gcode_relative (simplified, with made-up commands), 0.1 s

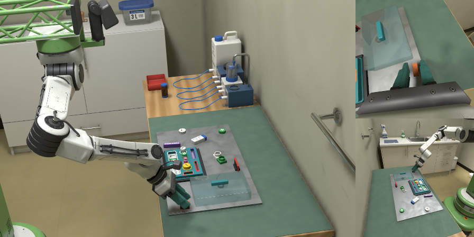R 690 -252 841, 62 -8 -78, -13 -99 0, 29. Base. Camera 598 -1555 1861, 6 88 -47, 99 -10 -7

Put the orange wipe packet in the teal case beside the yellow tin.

G91 G1 X0.0 Y0.0 Z0.0 A0.0 B0.0 C0.0 S11.4
